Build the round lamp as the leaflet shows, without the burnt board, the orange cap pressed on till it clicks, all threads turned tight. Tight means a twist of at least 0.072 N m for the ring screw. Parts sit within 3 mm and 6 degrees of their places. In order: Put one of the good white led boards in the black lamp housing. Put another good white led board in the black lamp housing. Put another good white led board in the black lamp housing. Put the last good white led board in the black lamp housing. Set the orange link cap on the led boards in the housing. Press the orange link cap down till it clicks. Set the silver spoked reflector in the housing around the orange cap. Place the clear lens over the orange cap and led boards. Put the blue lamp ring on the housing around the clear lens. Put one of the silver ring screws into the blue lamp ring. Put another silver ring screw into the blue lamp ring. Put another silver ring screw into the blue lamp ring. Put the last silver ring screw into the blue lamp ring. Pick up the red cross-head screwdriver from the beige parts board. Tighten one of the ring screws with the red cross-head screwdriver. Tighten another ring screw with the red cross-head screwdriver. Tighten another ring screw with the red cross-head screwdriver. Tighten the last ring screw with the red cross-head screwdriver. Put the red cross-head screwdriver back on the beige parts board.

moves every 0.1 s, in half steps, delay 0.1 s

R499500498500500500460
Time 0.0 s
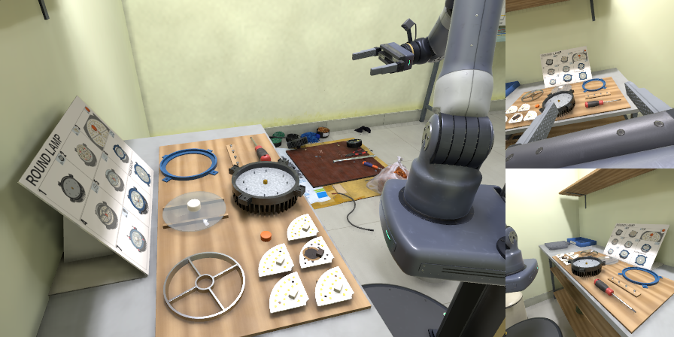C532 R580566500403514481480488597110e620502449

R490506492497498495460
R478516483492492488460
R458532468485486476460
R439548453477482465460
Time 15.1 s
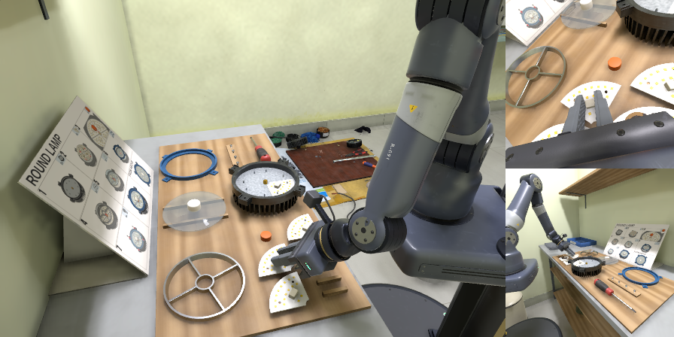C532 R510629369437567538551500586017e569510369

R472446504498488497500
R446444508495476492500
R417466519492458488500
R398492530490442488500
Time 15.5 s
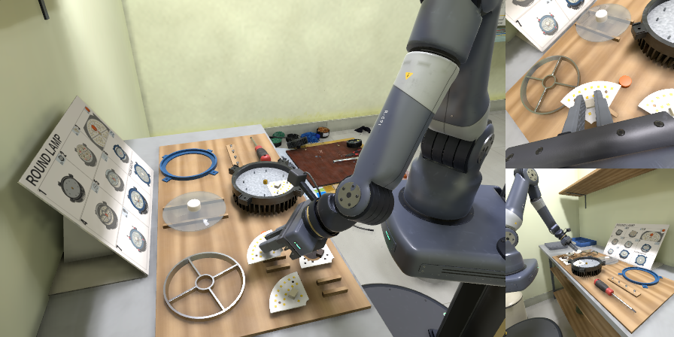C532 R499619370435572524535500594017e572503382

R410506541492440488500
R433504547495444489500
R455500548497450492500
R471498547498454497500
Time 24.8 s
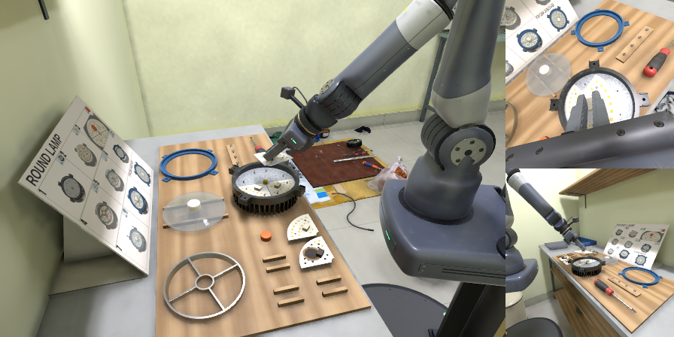C532 R508604435438572532543496590011e594493410

R512534556506526510500
R503546524504512510500
R498552501498502508500
R495544489494498506500
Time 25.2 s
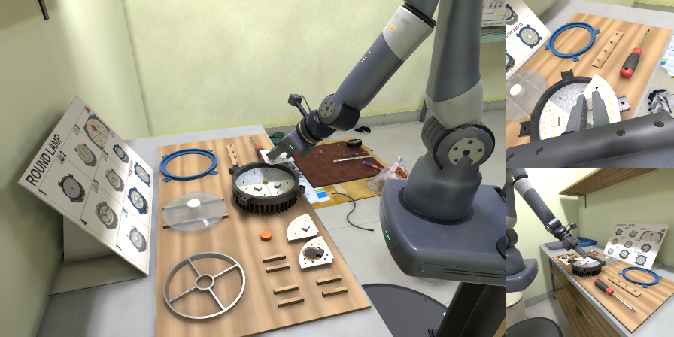C532 R509613441438567541553497585011e580496413

R498530489495498503500
R500514493
hold
hold
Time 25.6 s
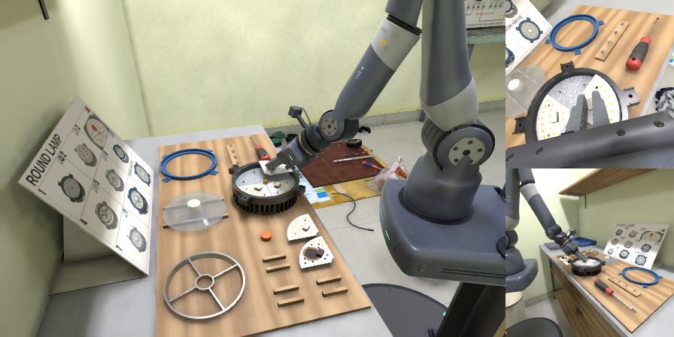C532 R509617440437567539552500585011e575498413

hold
R500508500499500498500
R500518500
R500518500
R500512500
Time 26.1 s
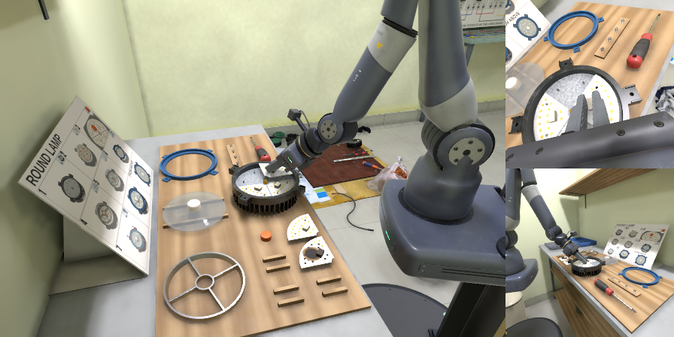C532 R509620440437568539552500585011e571499414

R501510502
R501510502
R503510501
R500506500
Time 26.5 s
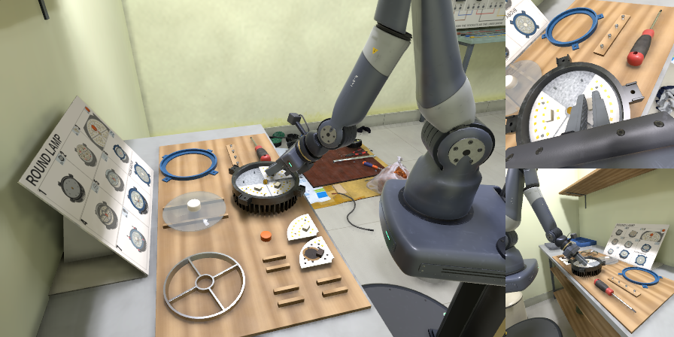C532 R509622440437568539552500585011e568501414

R500502500
hold
hold
R500500500500500500512
hold
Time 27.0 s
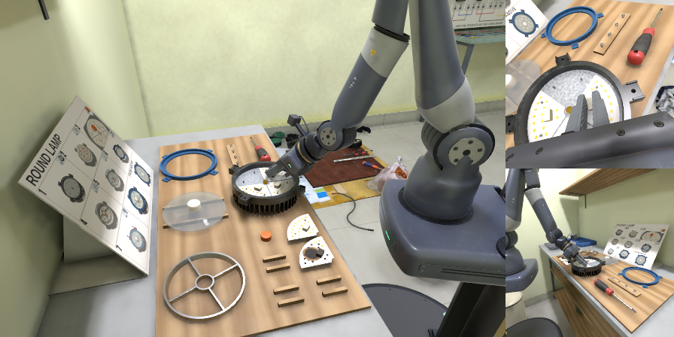C532 R509623440437567539552500585011e568501414

hold
hold
R503490501
R503474498
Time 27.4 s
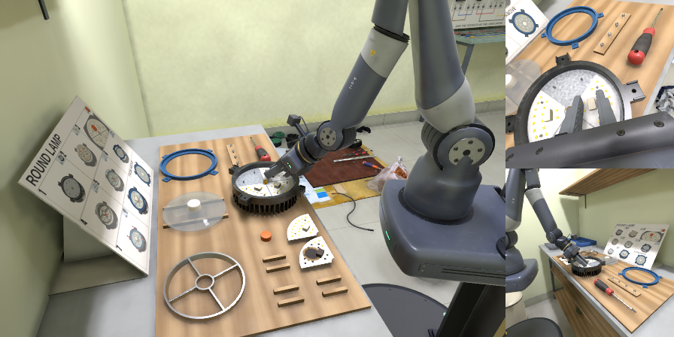C532 R509623440437568539552500585023e569501414

R510462482500500500511
R521460451
R531470426
R537486410499500498500
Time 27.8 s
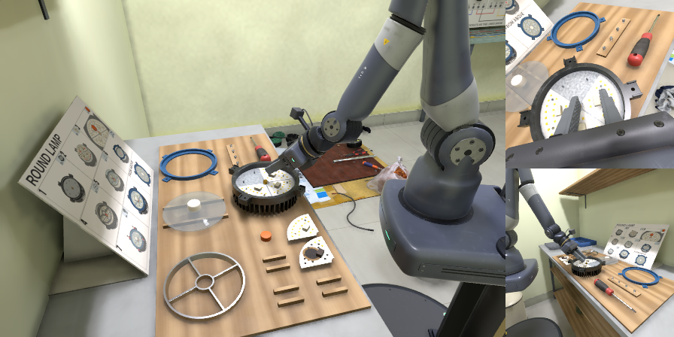C532 R512615432437567539552500585034e581496408

R537498405
R537500403
R537502403
R539504404497500499500
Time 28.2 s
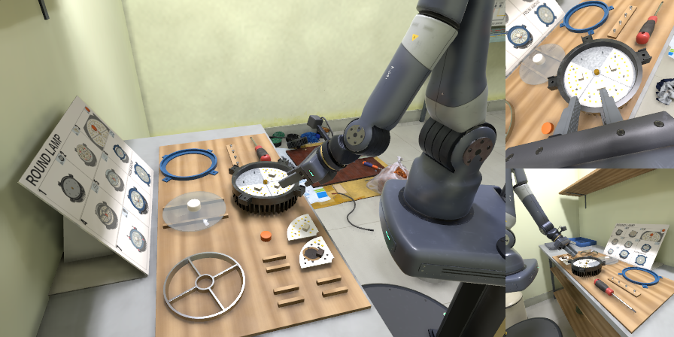C532 R520614412437568539552499585034e585495399

R534512419
R525526439
R513534461
R504532483
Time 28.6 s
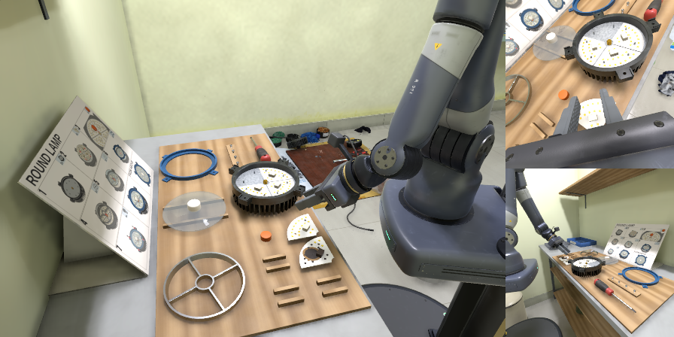C532 R527618396438568538552500585034e583498388

R501522497
hold
R501502502
hold
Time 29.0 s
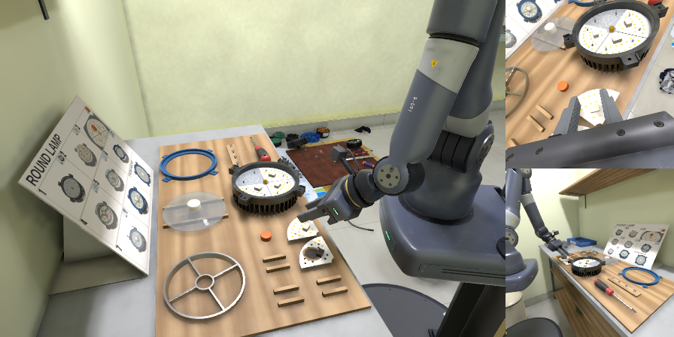C532 R527622394438568538552500585034e579499386

hold
hold
hold
R499498503
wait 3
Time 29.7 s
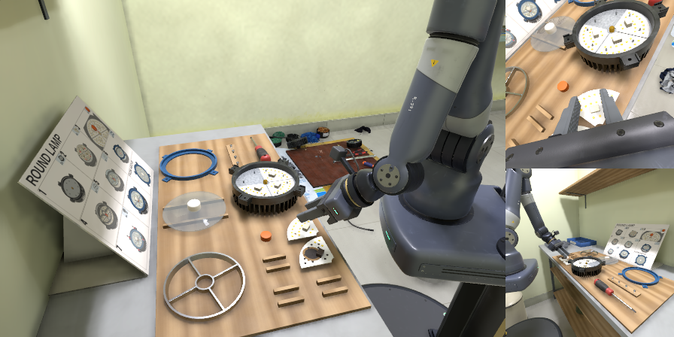C532 R527622394438568538552500585034e580499386

R500512500
R500524500
R500530500
R501528502500498500500
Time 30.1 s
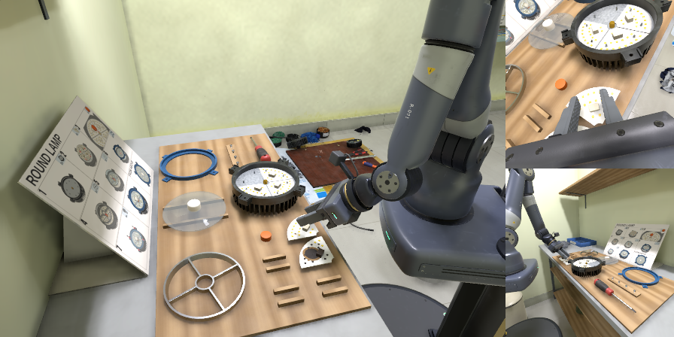C532 R527626394438568538552500585034e575502382

R501524502
R501518502
R500510500
hold
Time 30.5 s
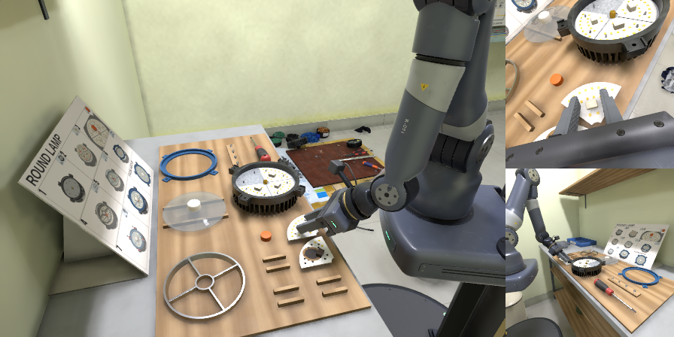C532 R527630394437568538551500586034e570506378

hold
R502498503500500500466
hold
R501500502
hold
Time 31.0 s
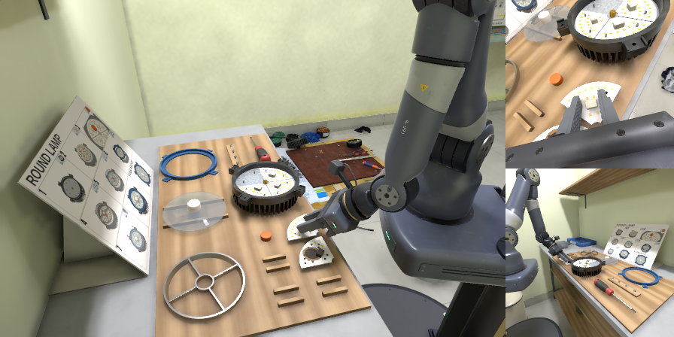C532 R527630394437568538551500586019e570505378

hold
hold
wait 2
R501484502
R499464503
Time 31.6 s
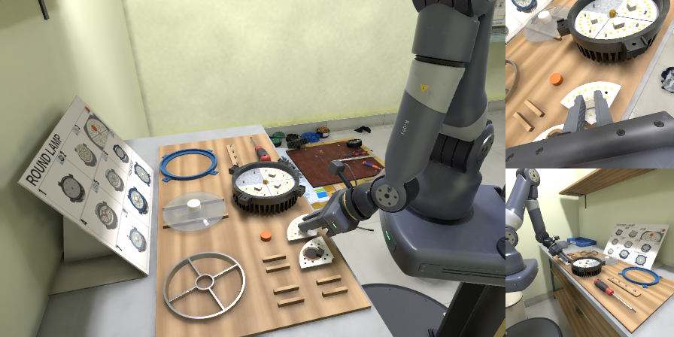C532 R527630394437568538551500586017e572505379

R494440513
R484426527
R469432548
R455446564
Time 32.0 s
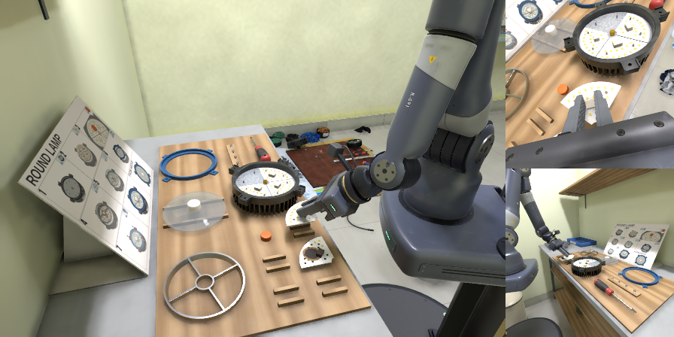C532 R524617398437568537551500586017e585496394

R445462578
R442478584
R441492585
R441498585
